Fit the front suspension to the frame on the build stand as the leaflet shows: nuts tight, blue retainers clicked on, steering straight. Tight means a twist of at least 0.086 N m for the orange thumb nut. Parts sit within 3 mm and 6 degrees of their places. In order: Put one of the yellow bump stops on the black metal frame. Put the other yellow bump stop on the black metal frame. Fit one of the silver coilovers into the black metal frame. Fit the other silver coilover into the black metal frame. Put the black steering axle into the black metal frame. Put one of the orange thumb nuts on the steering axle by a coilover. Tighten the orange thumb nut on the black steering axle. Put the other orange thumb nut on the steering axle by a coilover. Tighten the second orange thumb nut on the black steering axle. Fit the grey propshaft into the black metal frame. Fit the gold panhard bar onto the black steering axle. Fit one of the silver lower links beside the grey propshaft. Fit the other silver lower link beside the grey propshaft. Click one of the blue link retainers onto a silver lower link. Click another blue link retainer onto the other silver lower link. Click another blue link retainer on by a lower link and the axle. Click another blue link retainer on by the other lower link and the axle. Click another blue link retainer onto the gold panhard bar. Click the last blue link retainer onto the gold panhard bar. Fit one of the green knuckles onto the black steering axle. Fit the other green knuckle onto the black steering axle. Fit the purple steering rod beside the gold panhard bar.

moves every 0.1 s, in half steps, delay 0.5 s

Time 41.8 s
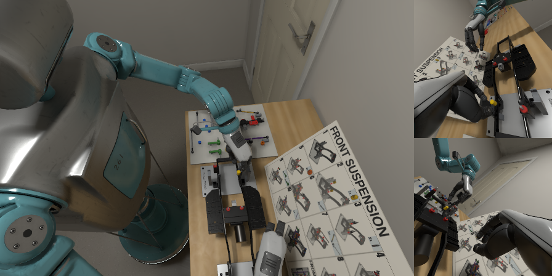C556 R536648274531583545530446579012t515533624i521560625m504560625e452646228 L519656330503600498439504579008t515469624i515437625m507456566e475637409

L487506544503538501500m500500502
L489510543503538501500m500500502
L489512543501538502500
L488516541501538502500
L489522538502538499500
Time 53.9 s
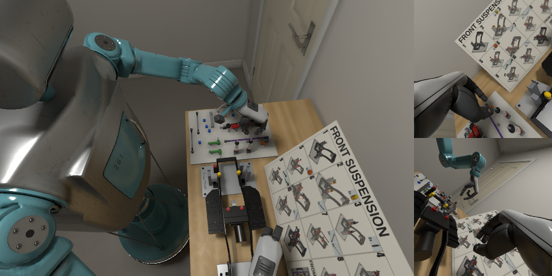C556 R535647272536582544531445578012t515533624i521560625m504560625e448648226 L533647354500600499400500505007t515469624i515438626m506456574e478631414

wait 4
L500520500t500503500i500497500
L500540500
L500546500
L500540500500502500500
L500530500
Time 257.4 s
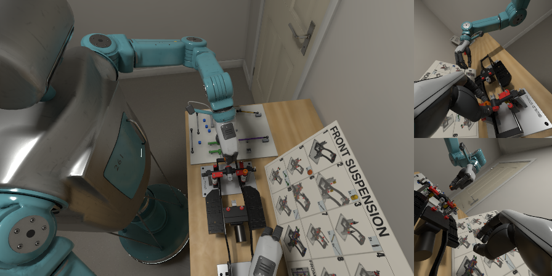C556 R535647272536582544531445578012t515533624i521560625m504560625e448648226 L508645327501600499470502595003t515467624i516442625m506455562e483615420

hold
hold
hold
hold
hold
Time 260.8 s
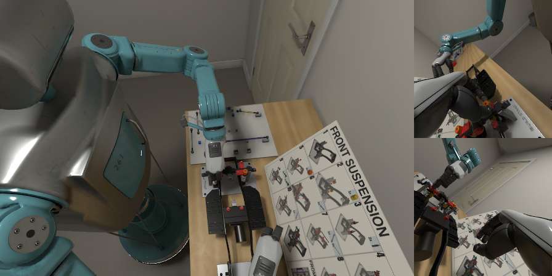C556 R535647272536582544531445578012t515533624i521560625m504560625e448648226 L500655320501600497488503599003t516466624i516442625m507455568e484621414

Lt499488498
Lt500488498i500511497
Lt496498500i503501500
Lt495500499i505498499
Lt496501499
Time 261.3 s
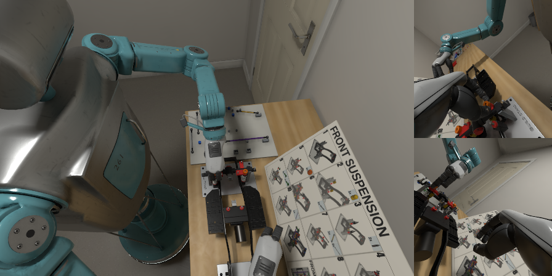C556 R535647272536582544531445578012t515533624i521560625m504560625e448648226 L500655320501600497488503599002t511466624i520443625m507455568e484621414

Lt500503500i501495500m500500501
Lt506506500i495494500
Lt511507500i489494500
Lt512505500i489496500
Lt508500500i493501500
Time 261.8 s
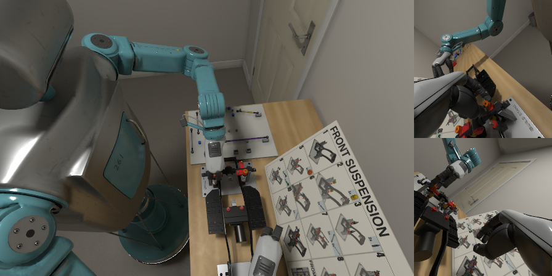C556 R535647272536582544531445578012t515533624i521560625m504560625e448648226 L500655320501600497488503599000t505464624i526445625m507455568e484621414

Lt504493499i498507499
Lt501488498i501512498
Lt499489498i502511498
Lt498490498
Li502510497
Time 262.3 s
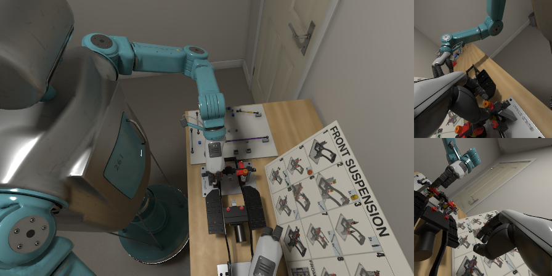C556 R535647272536582544531445578012t515533624i521560625m504560625e448648226 L500655320501600497488503599009t513470624i518438625m507455569e484621414

Lt497490497i502510496
Lt497489497i503510496
Lt497488497i504510496
Li504510497
Lt499487497i502511497
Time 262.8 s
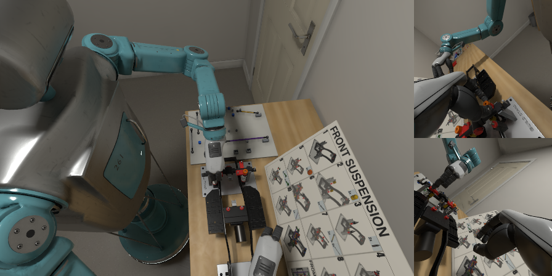C556 R535647272536582544531445578012t515533624i521560625m504560625e448648226 L500655320501600497488503599003t516466624i516442625m507455569e484621414

Lt500488498
Lt496497500i502502500
Lt495499500i504499500
Lt494501499i505498500
Lt497502499i502496500
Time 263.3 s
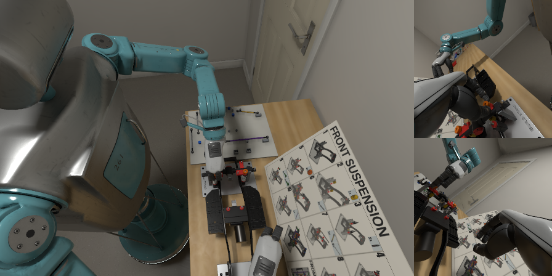C556 R535647272536582544531445578012t515533624i521560625m504560625e448648226 L500655320501600497488503599001t511465624i522444625m507455569e484621414

Lt503505500i497494500
Lt510506500i491493500
Lt513505500i489495500
Lt510502500i492499500
Lt505496499i496505499
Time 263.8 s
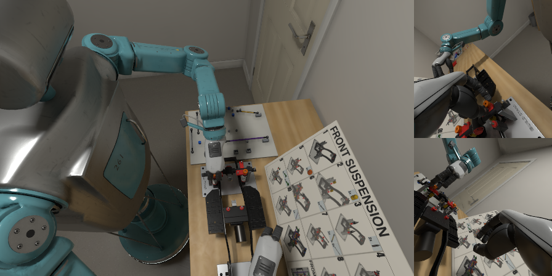C556 R535647272536582544531445578012t515533624i521560625m504560625e448648226 L500655320501600497487503599000t504464624i527445625m507455569e484621414

Lt502490498i500510498
Lt501488497i501512497
Lt498490498
Li502510497
Lt497490498
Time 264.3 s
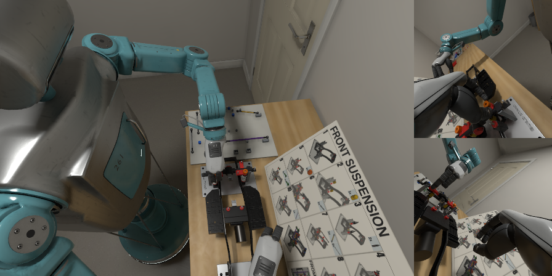C556 R535647272536582544531445578012t515533624i521560625m504560625e448648226 L500655320501600497488503599009t515470624i517437625m507455569e484621414

Lt497490497i503510497
Lt497489497i504510497
Lt497488497
Li503511497
Lt499488498
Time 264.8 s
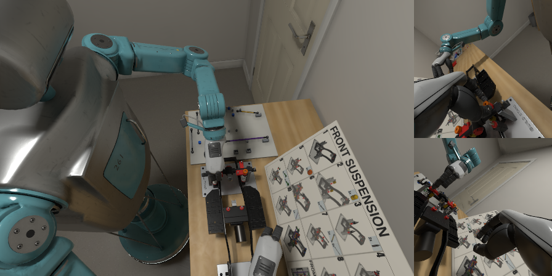C556 R535647272536582544531445578012t515533624i521560625m504560625e448648226 L500655320501600497488503599003t516466624i516442625m507455569e484621414

Lt500488498i500510497
Lt496498500i503500500
Lt494501500i504498500
Li504497500
Lt500504500i499495500
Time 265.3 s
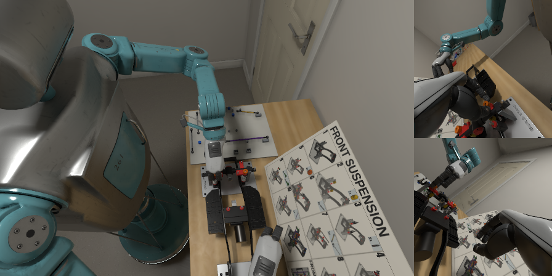C556 R535647272536582544531445578012t515533624i521560625m504560625e448648226 L500655320501600497488503599000t510465624i522444625m507455569e484621414

Lt507506500i493494500
Lt512506500i489494500
Lt512503499i491497500
Lt508498499i495502499
Lt503492498i499508498
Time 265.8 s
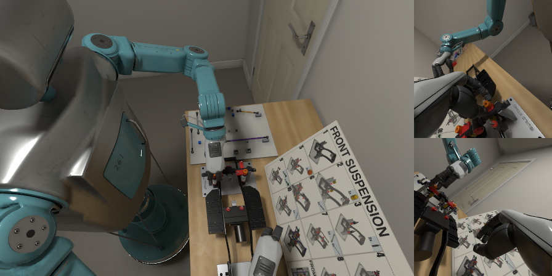C556 R535647272536582544531445578012t515533624i521560625m504560625e448648226 L500655320501600497488503599000t503464624i527444625m507455569e484621414

Lt501489498i501512498
Lt498490498i501511498
hold
Lt497491498i502510497
L500502500t497490497i503510496
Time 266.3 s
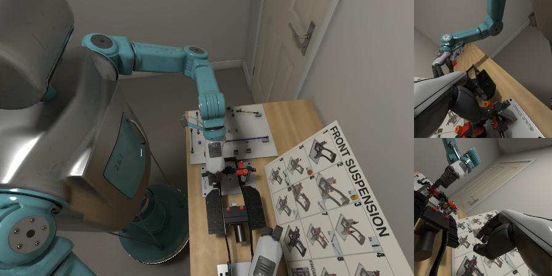C556 R535647272536582544531445578012t515533624i521560625m504560625e448648226 L500655320501600497488503599008t516469624i516438625m507455569e484621414

Lt497489497i504510496
Lt498488497
Lt499488498i503510497
Lt500487498i502510497
hold
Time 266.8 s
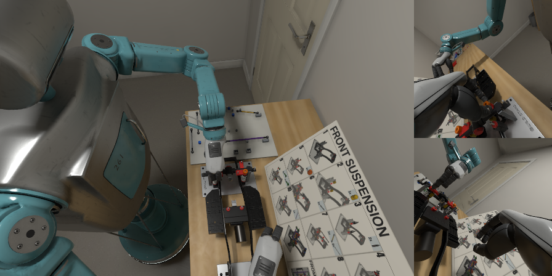C556 R535647272536582544531445578012t515533624i521560625m504560625e448648226 L500655320501600497488503599003t515466624i516442625m507455569e484621414

Lt497497499i503502500
Lt495500499i504499500
Lt495501499i505498500
Lt498503500i501496500
Lt505506500i496494500
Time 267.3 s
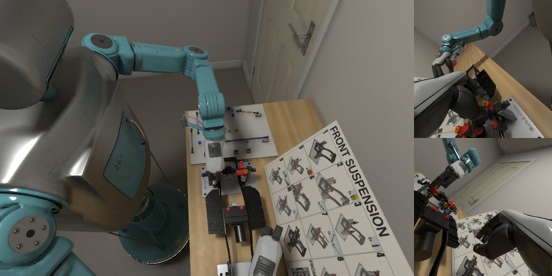C556 R535647272536582544531445578012t515533624i521560625m504560625e448648226 L500655320501600497488503599000t509464624i522444625m507455569e484621414

Lt511507500i490493500
Lt513505500i489495500
Lt509500500i493500500
Lt504494499i497506499
Lt501489498i500511498
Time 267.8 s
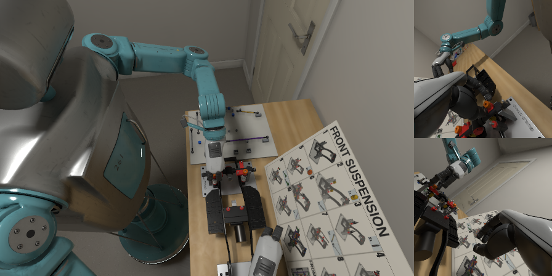C556 R535647272536582544531445578012t515533624i521560625m504560625e448648226 L500655320501600497488503599000t503464624i528444625m507455569e484621414

Lt500488498i501512498
Lt498491498
Lt498491498i502510497
Lt497490497i503510496
Lt497489497
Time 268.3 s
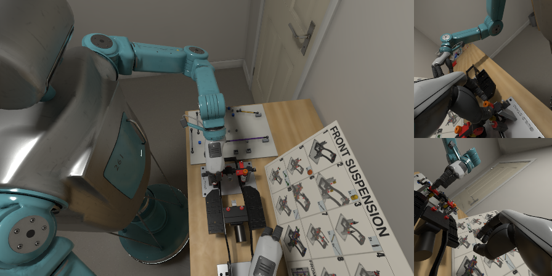C556 R535647272536582544531445578012t515533624i521560625m504560625e448648226 L500655320501600497488503599007t516469624i516439625m507455569e484621414

Li504510496
Lt498488497
Lt498487497i503510497
Lt499487498i501510497
hold
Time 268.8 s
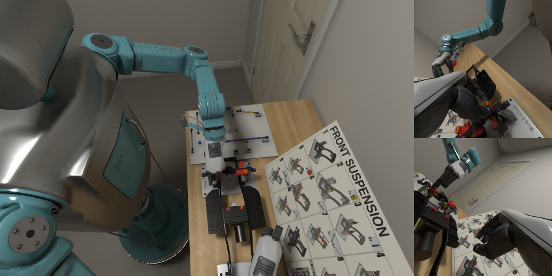C556 R535647272536582544531445578012t515533624i521560625m504560625e448648226 L500655320501600497488503599003t515467624i517443625m507455569e484621414

Lt495499500i503500500
Lt494501499i505497500
Lt496502499i504496500
Lt502505499i499494500
Lt508507500i492494500
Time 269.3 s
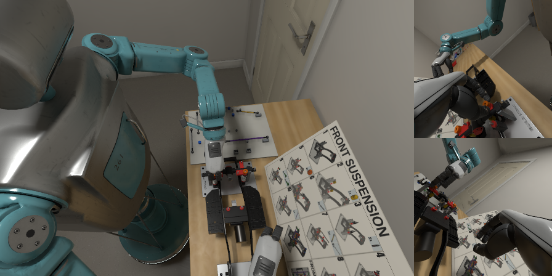C556 R535647272536582544531445578012t515533624i521560625m504560625e448648226 L500655320501600497488503599000t509464624i523445625m507455569e484621414

Lt512506500i488495500
Lt511502500i491498500
Lt507497500i496503500
Lt503491499i500509499
Lt501488498i501512498
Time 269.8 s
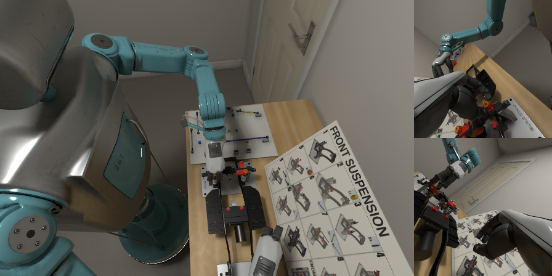C556 R535647272536582544531445578012t515533624i521560625m504560625e448648226 L500655320501600497488503599002t503465624i527442625m507455569e484621414

Lt498490498i501511498
Li501510497
Lt497491497i502510496
Lt497490497i503510496
Lt497489497i504509497
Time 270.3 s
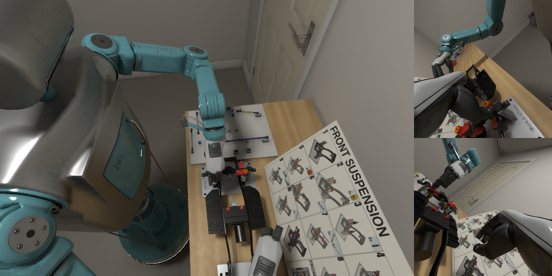C556 R535647272536582544531445578012t515533624i521560625m504560625e448648226 L500655320501600497488503599005t517468624i516440625m507455569e484621414

Lt497488497i504510497
Lt497488498i503510497
Lt498487498i502511497
hold
Lt495497499i503501500
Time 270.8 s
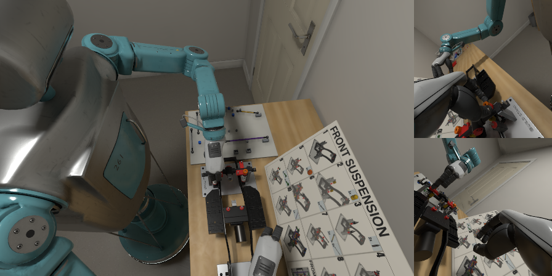C556 R535647272536582544531445578012t515533624i521560625m504560625e448648226 L500655320501600497488503599003t515466624i517443625m507455569e484621414

Lt494500499i504498500
Lt494501499i504496500
Lt499504500i500495500
Lt506506500i495493500
Lt511506500i489494500
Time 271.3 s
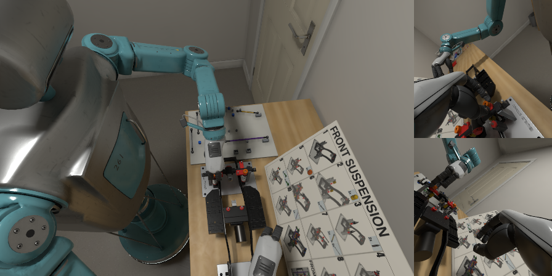C556 R535647272536582544531445578012t515533624i521560625m504560625e448648226 L500655320501600497488503599000t509464625i524446625m507455569e484621414

Lt512504500i489496500
Lt508500499i493501499
Lt504493499i498507499
Lt501489498i501512498
Lt499489498i502512498
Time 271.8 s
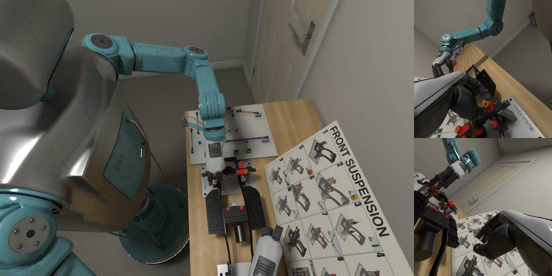C556 R535647272536582544531445578012t515533624i521560625m504560625e448648226 L500655320501600497488503599004t505467624i526441625m507455569e484621414

Lt498491498
Li502510497
Lt498490497i503510496
Lt497489497
Lt497488497i504510496
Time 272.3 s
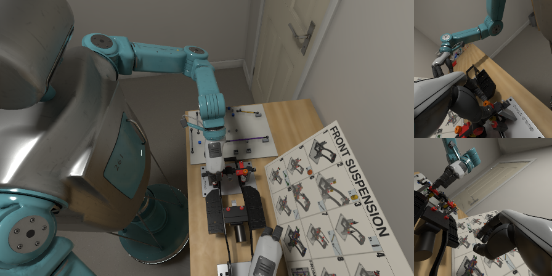C556 R535647272536582544531445578012t515533624i521560625m504560625e448648226 L500655320501600497488503599004t516467624i516441625m507455569e484621414

Li503510497
Lt499487498i503510497
Li501511497
Lt497497500i503502500
Lt496500500i503499500
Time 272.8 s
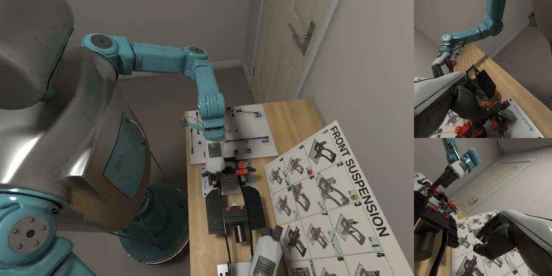C556 R535647272536582544531445578012t515533624i521560625m504560625e448648226 L500655320501600497488503599003t514466624i518443625m507455569e484621414

Lt495501500i504497500
Lt498503500i502496500
Lt503505500i497494500
Lt509507500i491494500
Lt512505500i488495500
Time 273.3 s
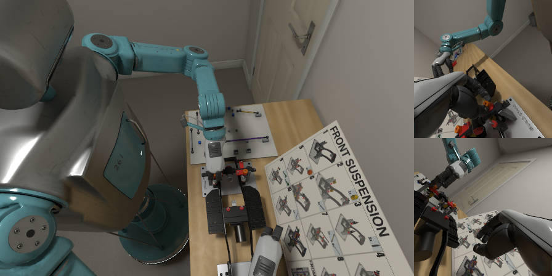C556 R535647272536582544531445578012t515533624i521560625m504560625e448648226 L500655320501600497487503599000t507463624i525446625m507455569e484621414

Lt510502499i492499500
Lt506496499i497505499
Lt502490498i500510498
Lt501488498i501512498
Lt498490498i501510498
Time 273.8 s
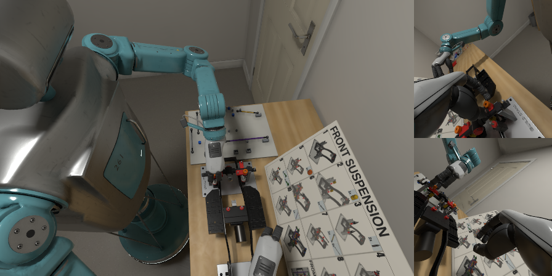C556 R535647272536582544531445578012t515533624i521560625m504560625e448648226 L500655320501600497488503599006t507468624i524440625m507455569e484621414

hold
Lt497491497i502510496
Lt497490497i503510496
Lt497489497i504510496
Lt497488498i504510497
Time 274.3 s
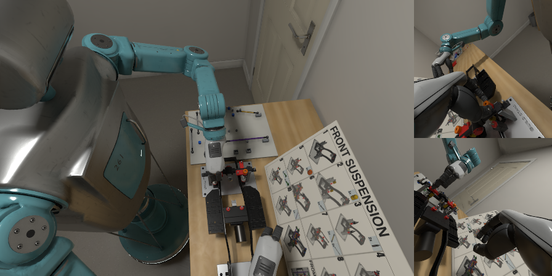C556 R535647272536582544531445578012t515533624i521560625m504560625e448648226 L500655320501600497488503599003t516466624i516442625m507455569e484621414

Li503510497
Lt500487498i502511497
hold
Lt496498499i503500500
Lt495501499i505497500
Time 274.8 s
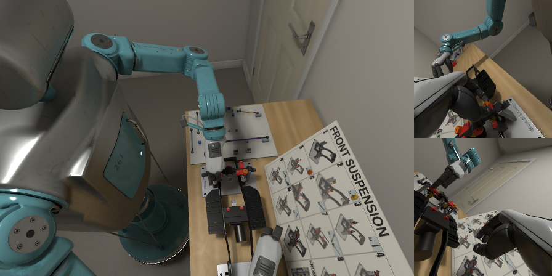C556 R535647272536582544531445578012t515533624i521560625m504560625e448648226 L500655320501600497488503599002t512466624i518443625m507455569e484621414

Lt496502499i504496500
Lt500504500i499494500
Lt507506500i493493500
Lt512506500i489494500
Lt511503500i490498500
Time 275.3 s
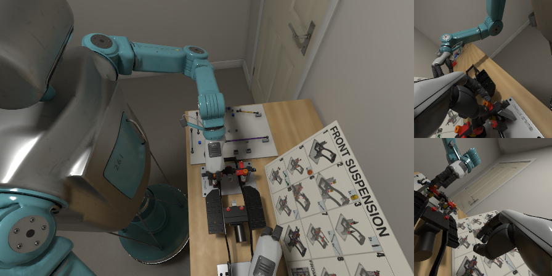C556 R535647272536582544531445578012t515533624i521560625m504560625e448648226 L500655320501600497488503599000t507463624i525447625m507455569e484621414

Lt507499500i494503500
Lt503492499i499508499
Lt501488498i501512498
Lt499489497i502511497
Lt498491498
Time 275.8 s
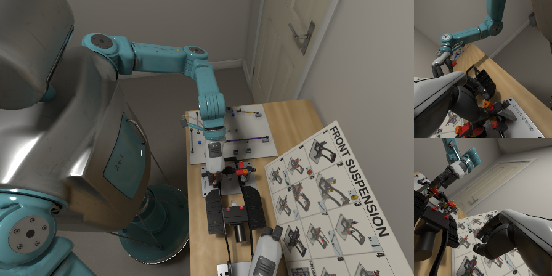C556 R535647272536582544531445578012t515533624i521560625m504560625e448648226 L500655320501600497488503599007t510469624i521438625m507455569e484621414

hold
Lt498490498i503510497
Lt497489497
Lt497488497i504510497
Lt497488497i503511497
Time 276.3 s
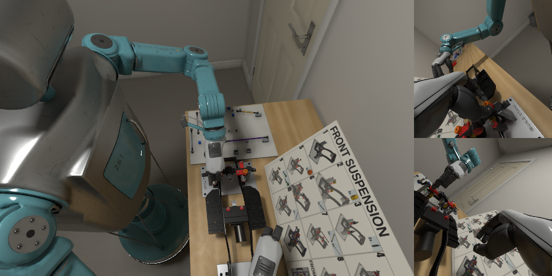C556 R535647272536582544531445578012t515533624i521560625m504560625e448648226 L500655320501600497488503599003t516466624i516442625m507455569e484621414

Lt498487498
hold
Lt496497500i502501500
Lt495500499i504499499
Lt495501499i505498499
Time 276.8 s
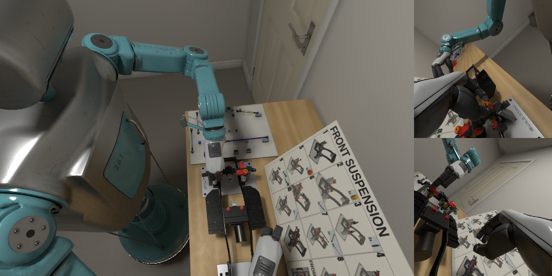C556 R535647272536582544531445578012t515533624i521560625m504560625e448648226 L500655320501600497488503599002t512466624i520443625m507455569e484621414

Lt499503499i502496499
Lt505506500i496494500
Lt511507500i491494501
Lt512505500i489495501
Lt509500500i493500500
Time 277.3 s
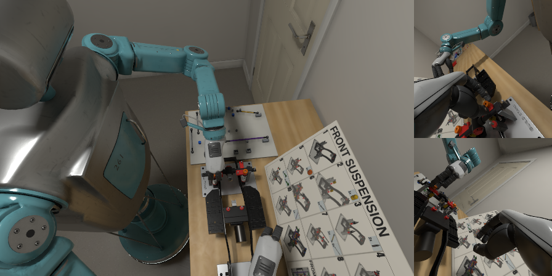C556 R535647272536582544531445578012t515533624i521560625m504560625e448648226 L500655320501600497487503599000t505464625i525445625m507455569e484621414

Lt504494499i497506499
Lt501489498i500511498
Lt501488498i501512498
Lt498491498i501510497
Lt498491498i502510497
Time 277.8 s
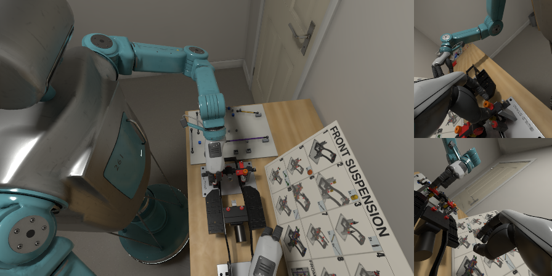C556 R535647272536582544531445578012t515533624i521560625m504560625e448648226 L500655320501600497488503599009t512470624i519438625m507455569e484621414

Lt497490497i503510496
Li504510496
Lt498489497
Lt498488498i503510497
Lt499488498i502510497
